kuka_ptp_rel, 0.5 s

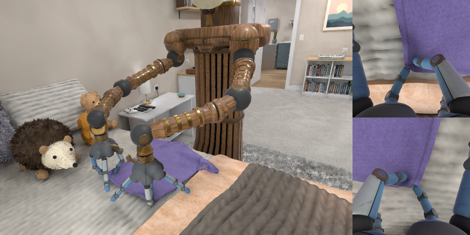R joints 21 73 -82 61 71 -88 79, 842 -125 19, -1 0 -100, 77 -64 -1, 29, tips 0 -29 178, 146 0 157, 0 20 179, -145 0 157. L joints 22 77 -89 57 78 -83 75, 864 168 19, 0 0 -100, -76 -65 0, 19, tips 0 20 179, 146 0 157, 0 -19 179, -146 0 157. Torso joints 258. Base. Camera 1304 660 618, -74 -56 -37, -59 81 -7

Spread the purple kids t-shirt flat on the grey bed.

R: GRIP(20.5)
R: SET_middle({middle_x 0.0, middle_y -7.9, middle_z 0.4})
L: PTP_REL {A1 0.15, A2 0.04, A3 0.03, A4 0.22, A5 -0.01, A6 -0.08, A7 0.06}
L: GRIP(12.1)
L: SET_thumb({thumb_x 0.0, thumb_y 3.3, thumb_z 0.2})
L: SET_middle({middle_x 0.0, middle_y 7.7, middle_z 0.4})
